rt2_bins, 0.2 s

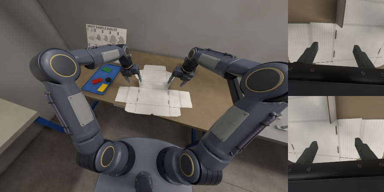R 525 -165 117, 1 24 -97, 0 -97 -24, 85. L 525 123 116, 1 -24 -97, 0 -97 24, 80. Base. Head 6 54. Camera 45 7 613, 58 6 -82, 10 -99 0

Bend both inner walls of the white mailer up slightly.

0 109 94 115 110 128 128 58 109 163 115 146 129 128 58 128 128 128 128 128
